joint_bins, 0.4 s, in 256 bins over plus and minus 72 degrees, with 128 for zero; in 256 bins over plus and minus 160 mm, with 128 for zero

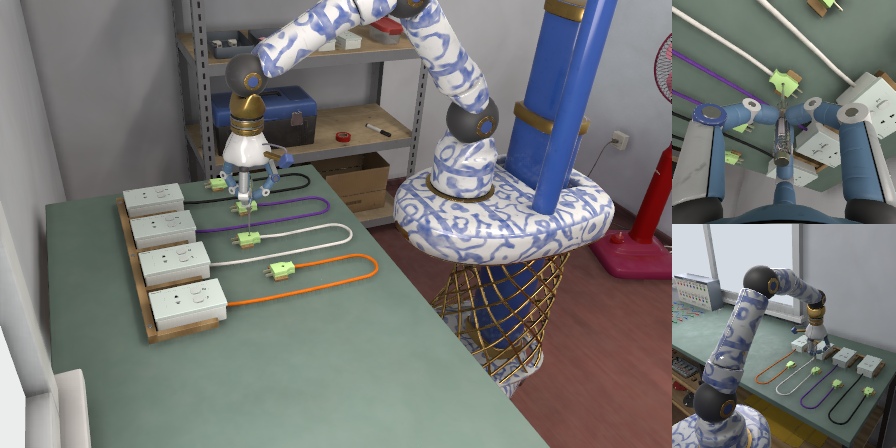R joints 1 31 2 89 -1 59 -3, 570 3 99, 3 0 -100, 100 8 3, 9, tips 0 -14 133, 11 4 132, -9 7 131. Torso joints 429. Base. Camera 831 964 686, -36 -76 -54, -92 40 5

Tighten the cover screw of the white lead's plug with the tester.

128 128 128 128 128 128 128 0 128 128 127 128 129 128 128 127 128 128 128 128 128
